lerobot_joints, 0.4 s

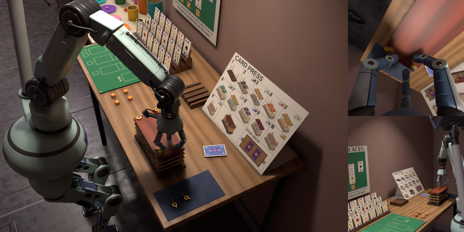R joints 52 20 99 9 56 -67, 293 -377 150, -1 1 -100, 98 17 -1, 38, tips 0 -28 147, 23 13 146, -23 13 147. Torso joints 228. Base. Camera -50 -1092 1079, 32 63 -71, 89 -45 0
{"j1.pos": 51.8, "j2.pos": 20.1, "j3.pos": 98.9, "j4.pos": 9.3, "j5.pos": 55.9, "j6.pos": -66.8, "grip.pos": 26, "thumb_x.pos": 0.0, "thumb_y.pos": -28.2, "thumb_z.pos": 147.1, "index_x.pos": 22.6, "index_y.pos": 13.3, "index_z.pos": 146.3, "middle_x.pos": -22.6, "middle_y.pos": 12.8, "middle_z.pos": 146.6, "t1.pos": 227.5, "forward.pos": 0.0, "left.pos": 0.0, "turn_left.pos": 0.0}

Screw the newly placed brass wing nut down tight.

{"j1.pos": 55.7, "j2.pos": 19.1, "j3.pos": 101.3, "j4.pos": 10.0, "j5.pos": 54.7, "j6.pos": -71.5, "grip.pos": 25, "thumb_x.pos": 0.0, "thumb_y.pos": -24.5, "thumb_z.pos": 145.9, "index_x.pos": 22.6, "index_y.pos": 13.4, "index_z.pos": 146.3, "middle_x.pos": -22.0, "middle_y.pos": 13.0, "middle_z.pos": 146.5, "t1.pos": 227.5, "forward.pos": 0.0, "left.pos": -0.2, "turn_left.pos": 0.0}
